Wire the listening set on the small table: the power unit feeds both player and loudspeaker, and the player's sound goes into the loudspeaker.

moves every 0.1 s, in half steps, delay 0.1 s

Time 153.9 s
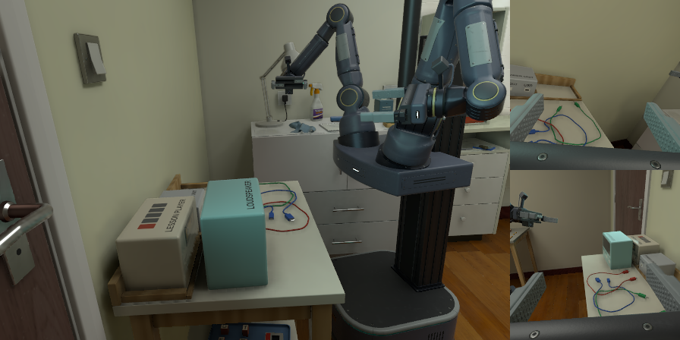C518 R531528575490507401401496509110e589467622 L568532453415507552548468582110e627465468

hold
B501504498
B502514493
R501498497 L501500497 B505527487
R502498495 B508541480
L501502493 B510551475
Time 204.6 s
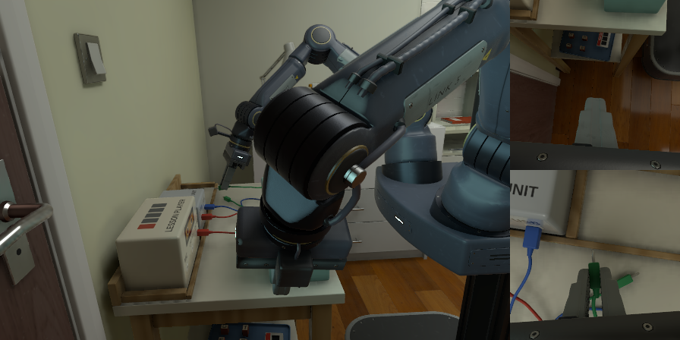C518 R472593479460591492476498597011e549493516 L507571337491590543600509504000e575486346

R506490389499512503500
R506494389499512503500
R505496387498510501500
R505500387498510501500
R505504387498510501500
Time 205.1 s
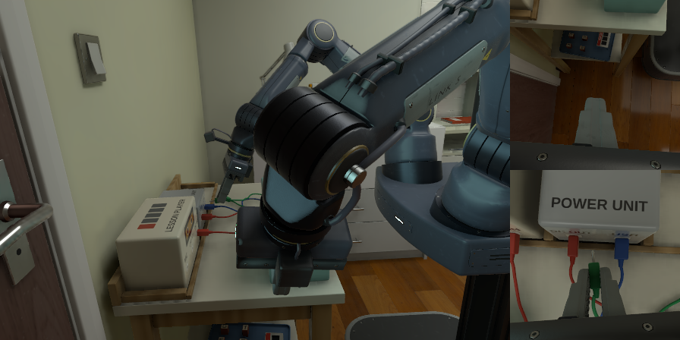C518 R473591449458591495485499599011e544494494 L507571337491590543600509504000e575486346

R506506389499510503500
R508506388499508503500
R507506396499508503500
R505506405498508501500e499534421
R505506416498506501500
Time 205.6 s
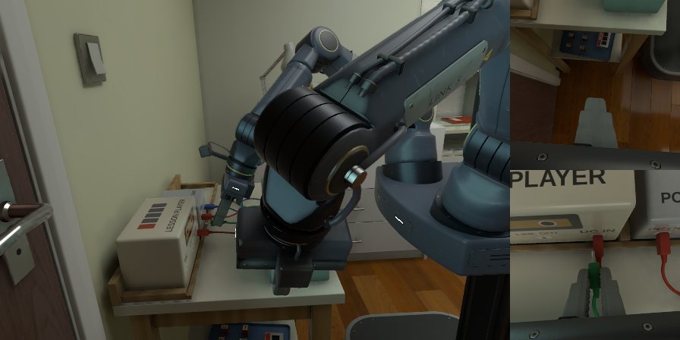C518 R474593420457590498494499600011e542501472 L507571337491590543600509504000e575486346

R505504438498504501500
R505502467
R501500488
hold
hold
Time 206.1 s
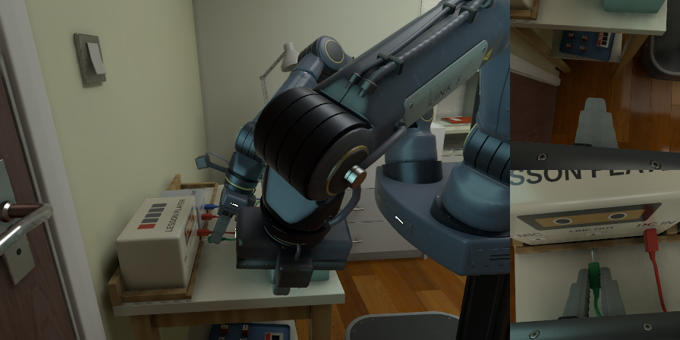C518 R475594409457590499497500600011e542505465 L507571337491590543600509504000e575486346

hold
hold
R502498504
R503498505
hold
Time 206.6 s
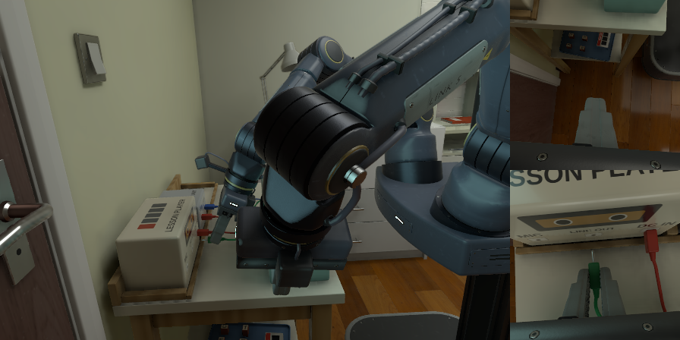C518 R475594409457590498496500600011e542505466 L507571337491590543600509504000e575486346

hold
hold
R494514501499500498500
R487528500501500497500
R478526501501500497500
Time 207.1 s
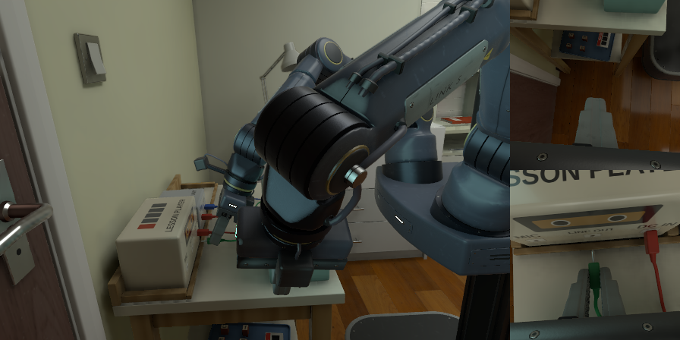C518 R473598409458591499496500600011e541508465 L507571337491590543600509504000e575486346

R476512500
R477502502
R481498502
R481498502
R478498501
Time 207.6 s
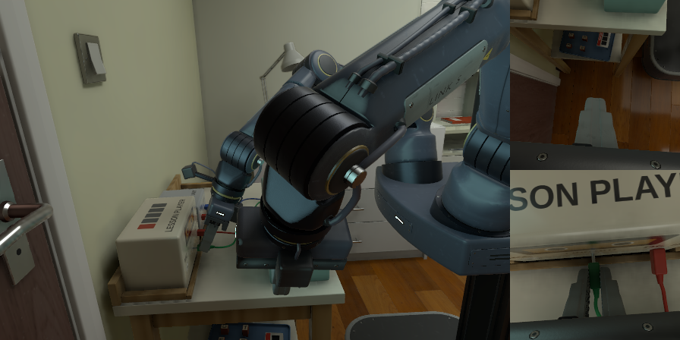C518 R467599409458591499496500600011e538513464 L507571337491590543600509504000e575486346

R476498500
R474498501
R478498501499500503500
hold
R479498503
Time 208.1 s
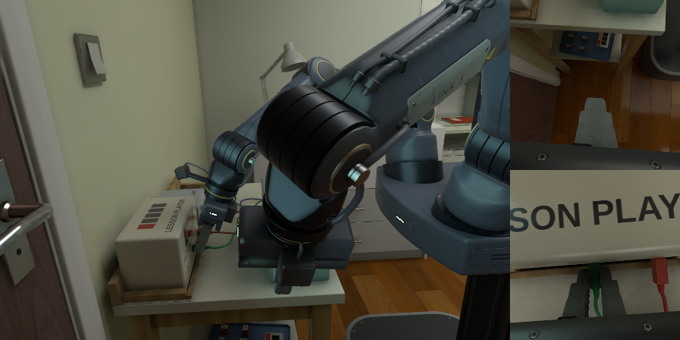C518 R466599409460592500497499600011e538517463 L507571337491590543600509504000e575487346

hold
hold
hold
R486498502
R493498503
R499498503
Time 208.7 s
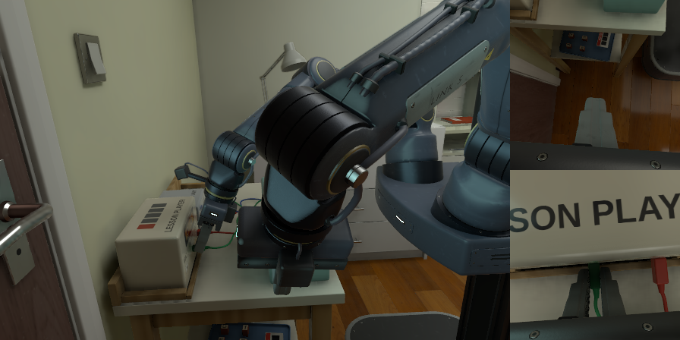C518 R466599409460592499497499600011e538516464 L507571337491590543600509504000e575487346

R504498505
hold
hold
hold
hold
R504498505500500500519 L503498501500500500532
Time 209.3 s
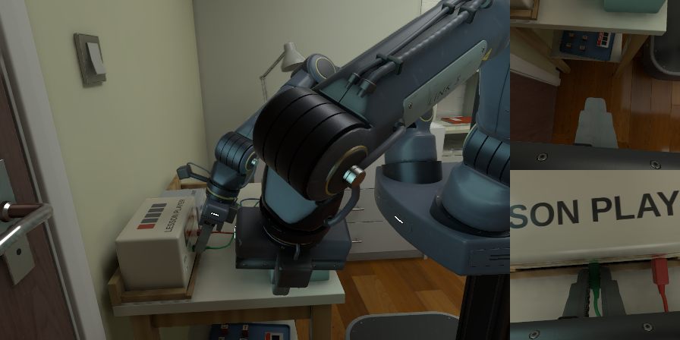C518 R466599409458591498496500600011e538515464 L506571337491590543600509504000e575486346

hold
hold
hold
hold
hold
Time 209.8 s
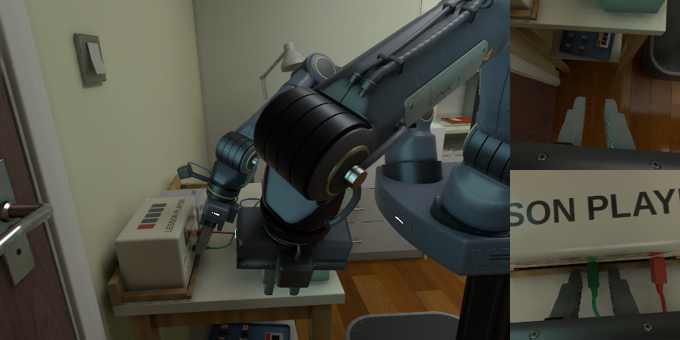C518 R466599409458591498496500600030e538514465 L507571337491590543600508504032e575486346

R503494501 L501498506
R507476501 L505492529502496499500
R513454505502494499500 L507482558502492499500
R531438514503480497500 L512472587504488498500
R548434528503462492500 L513468609503484497500
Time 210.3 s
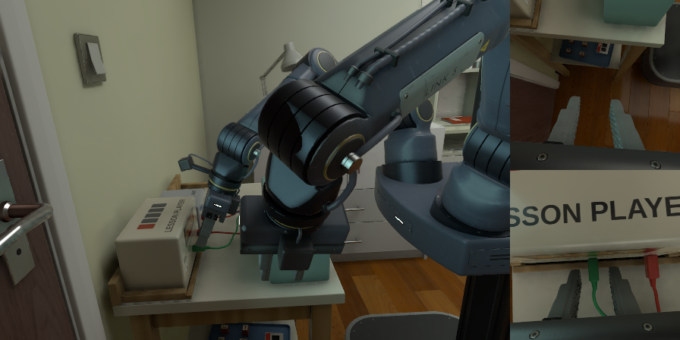C518 R469592410459591497490499600030e539508468 L508568347489589544599507509032e579481350

R565438545505444491500 L515464619500482496500
R572448559507432490500e517438604 L513464619497482495500
R567460573506428495500e518452615 L513466619497482495500
R557474584503426497500e515472628 L510468621498484492500
R536496596496428502500 L511474618499488494500
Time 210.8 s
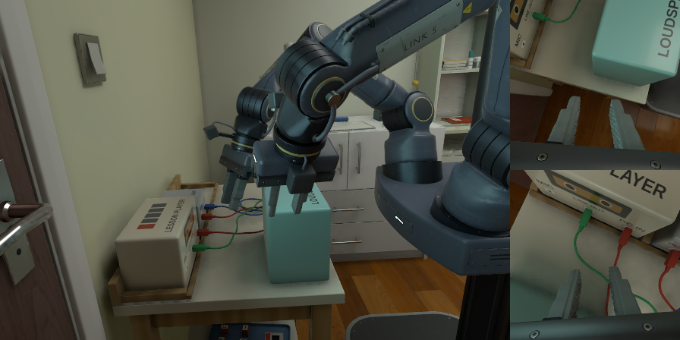C518 R485580426471594481437496577030e544494496 L511560378487590541597502525032e588472360

R519512603491432504500 L508482613500490496500
R515524608487434506500 L508496589501492497500
R519528608486434504500 L506508561
R533530604487432501500 L505510529
R549532596488430499500 L502504510500500500500
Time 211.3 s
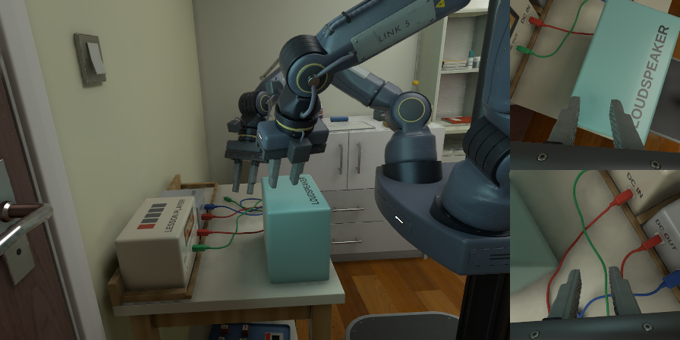C518 R491585453486590458404499528030e547505532 L512559398487591541595500530032e589470364

R558534583493434499500
R562536566497440497500
R548538537499456498500
R530536513499476498500
R515522500500490500500 L502498499
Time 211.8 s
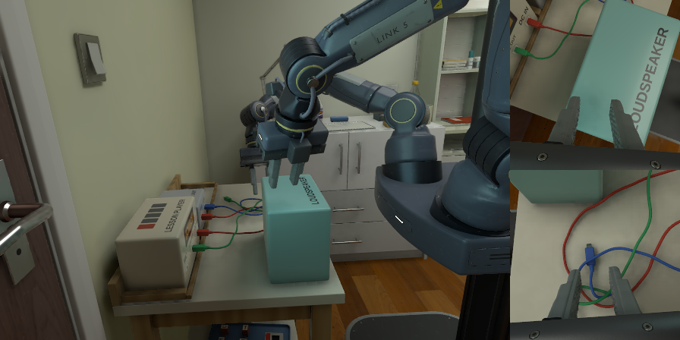C518 R503594467508588453401500484030e551518547 L512559398487591540595500530032e589470364

R506508499
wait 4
L502500499
R501500497
hold
hold
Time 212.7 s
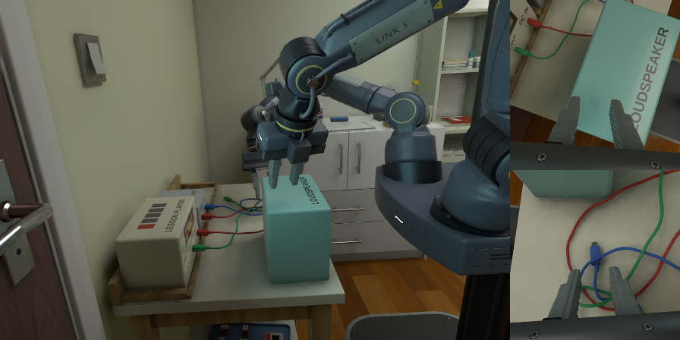C518 R504596466508588453402500483030e550519547 L512559398487591540595500530032e589470364

L502498499
hold
R500498500500500500491
hold
hold
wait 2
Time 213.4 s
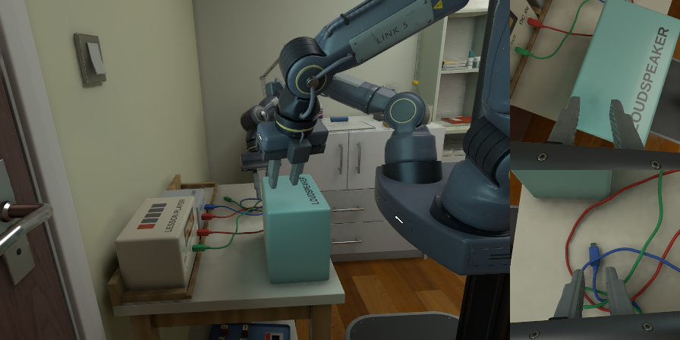C518 R504596466508588453402500483021e550519547 L512559398487591540595500530032e589470364

hold
R504504489
R509512472
R510520456
R510524451497498499500
R508528456
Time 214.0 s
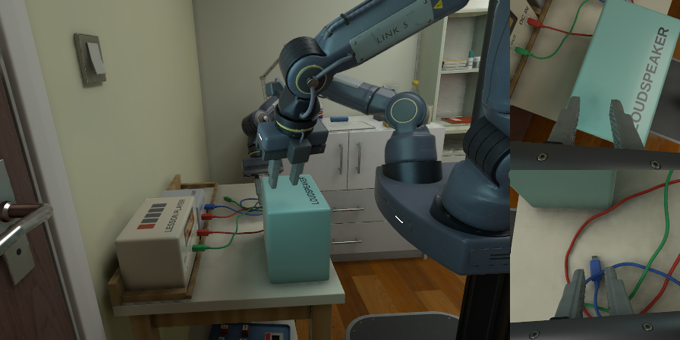C518 R505600458509588453402500482021e546521543 L512559398487591540595500530032e589470364

R507530468
R506528480
R505522491
R503516501
R501512511
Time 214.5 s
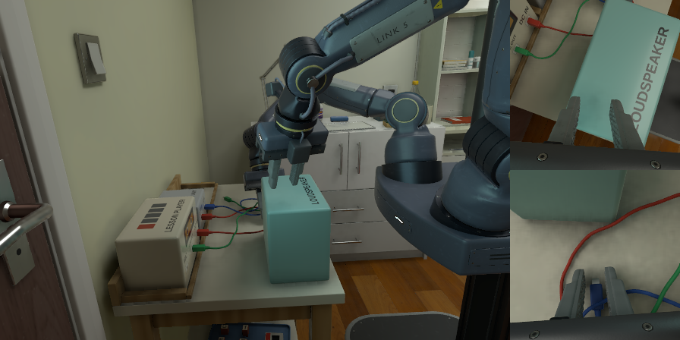C518 R506606454509587452402501482021e543525540 L512559398487591540595500530032e589470364

R499508516
R498502519
R498500519e505498506
R498500519
R499500516
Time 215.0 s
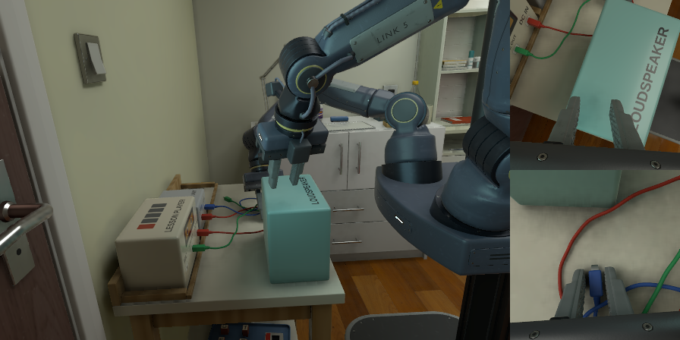C518 R505608458509587452402500482021e544525542 L512559398487591540595500530032e589470364

hold
hold
hold
R501500502500500500479
hold
hold
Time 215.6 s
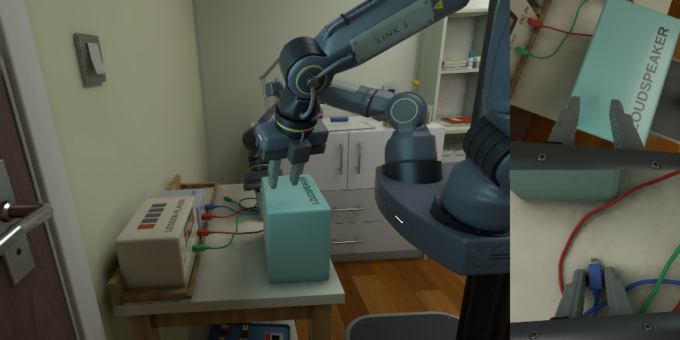C518 R505608459509587452402500482017e545525543 L512559398487591540595500530032e589470364

hold
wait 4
R502496499 L502502499
R504476494501502502500 L502516499
R508454488503504501500 L502530499
R522448481506510504500 L504534498
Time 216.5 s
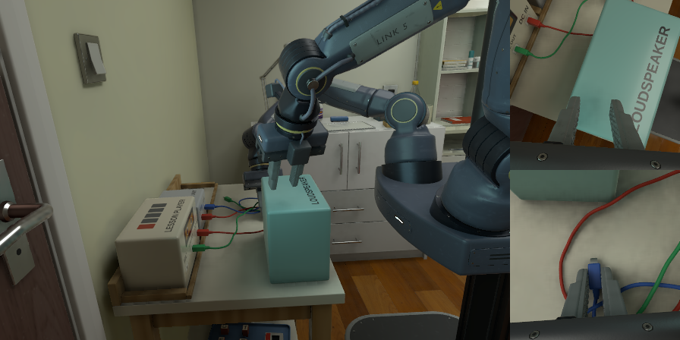C518 R505605459508588452402500483013e546522543 L512562398487591540595500530032e587470364

R538454473511516504500 L504528498
R560468468515528504500 L504520498
R575480467520538504500 L502516499
R583490466521542502500 L500514500
R583492466522544499500 L500514500
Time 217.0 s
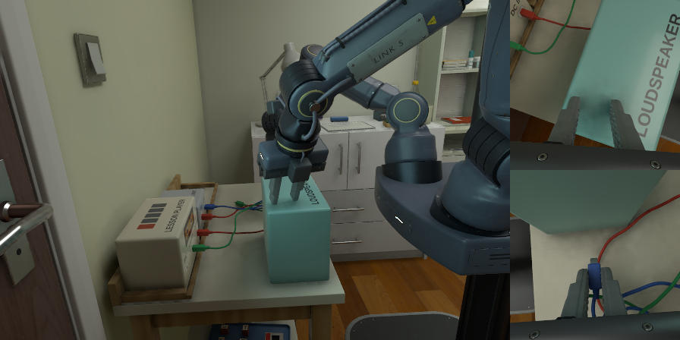C518 R518596452496593463400497505013e551498530 L512568397487591541595500530032e585471364

R582496462520548495500 L502520499
R577496458517550494500 L502526499
R573498449513554494500 L502528499
R567496440506558495500 L502528499497500499500
R554496431501560497500
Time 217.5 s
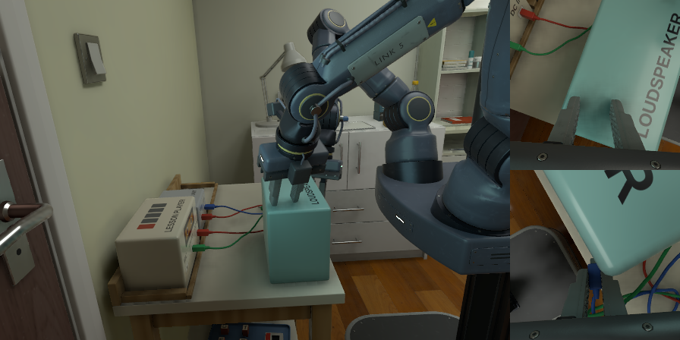C518 R539596440487597482412497547013e555482502 L512568397487590541595500530032e584472364

R543496423496560502500
R529496416492560506500
R519496418491556509500
R510496445492538506500e530492431
hold
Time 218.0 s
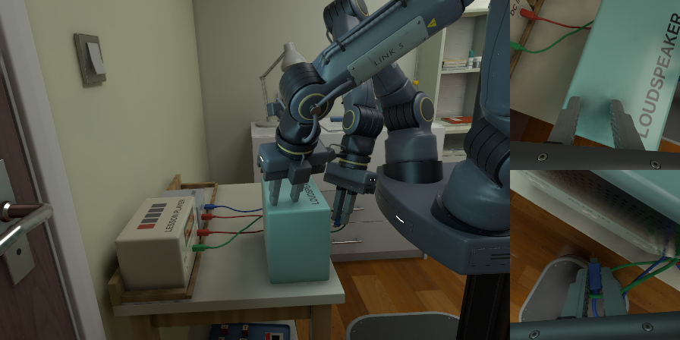C518 R547595421475596487446497584013e563478477 L512568397487590541595500530032e584472364

R502498495
hold
hold
hold
hold
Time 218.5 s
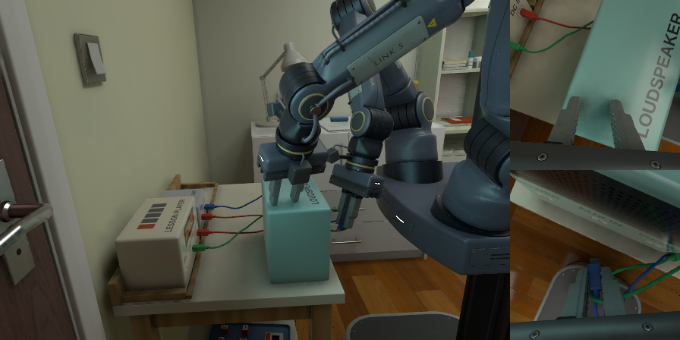C518 R547595419474596486449499586013e563478476 L512568397487590541595500530032e584472364

hold
hold
R495486522495506509500
R488474545490512516500
R484464565487518519500
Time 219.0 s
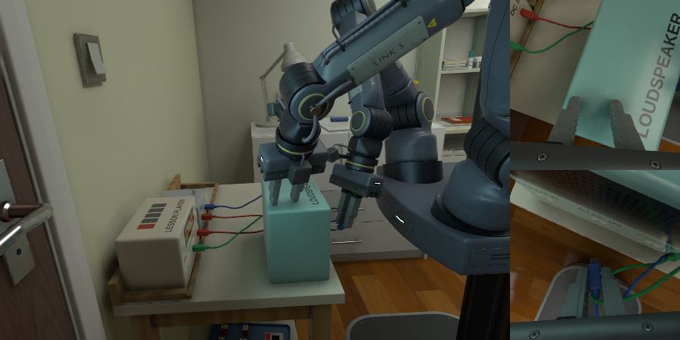C518 R547593422470594485451499587013e568474479 L512568397487590541595500530032e584472364

R478464576490524520500
R472466583492530517500
R469474585496534511500
R462484588498540505500
R460492585501542502500
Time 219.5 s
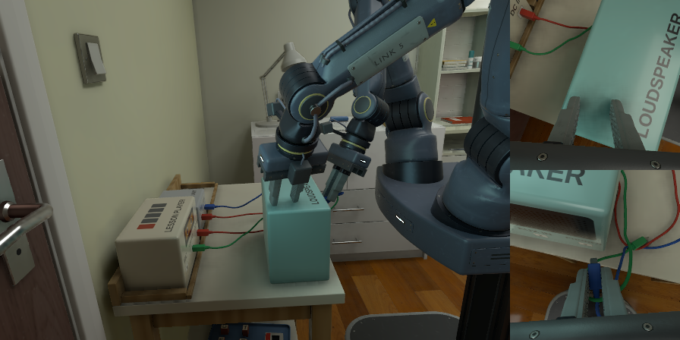C518 R540585442454588487474500596013e578467491 L512568397487590541595500530032e584472364

R454502585502546499500
R452510582502548499500
R451520580500548500500
R454526576501548502500
R456532576501546502500
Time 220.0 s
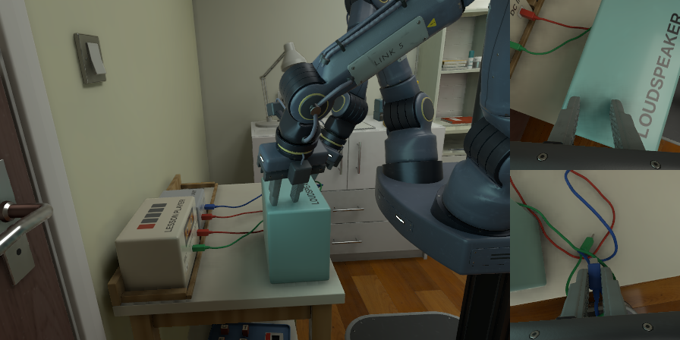C518 R528587464453588507516500599013e574469494 L512568397487590541595500530032e584472364

R457534575500546500500
R459536578502544499500
R462536579502542499500
R466534580501540502500
R469532576501536502500
